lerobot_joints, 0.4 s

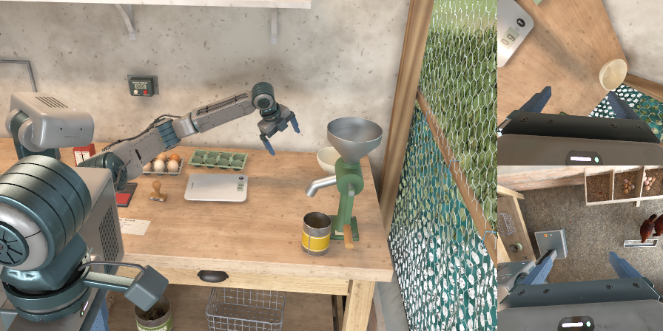R joints 11 145 78 -37 111 172, 353 -528 1455, 0 0 -100, 0 -100 0, 110. L joints 25 75 90 60 -93 -53, 537 711 1056, 35 26 -90, 68 60 43, 110. Torso joints 685. Camera 546 -823 1897, -7 85 -53, 100 9 0
{"right_j1.pos": 11.2, "right_j2.pos": 145.1, "right_j3.pos": 77.7, "right_j4.pos": -37.0, "right_j5.pos": 111.1, "right_j6.pos": 172.5, "right_grip.pos": 100, "left_j1.pos": 24.9, "left_j2.pos": 75.2, "left_j3.pos": 89.8, "left_j4.pos": 60.2, "left_j5.pos": -93.2, "left_j6.pos": -53.0, "left_grip.pos": 100, "t1.pos": 685.3}

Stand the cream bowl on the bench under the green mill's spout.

{"right_j1.pos": 11.2, "right_j2.pos": 145.1, "right_j3.pos": 77.8, "right_j4.pos": -37.0, "right_j5.pos": 111.1, "right_j6.pos": 172.5, "right_grip.pos": 100, "left_j1.pos": 25.8, "left_j2.pos": 69.0, "left_j3.pos": 90.3, "left_j4.pos": 52.6, "left_j5.pos": -91.7, "left_j6.pos": -57.8, "left_grip.pos": 100, "t1.pos": 685.3}
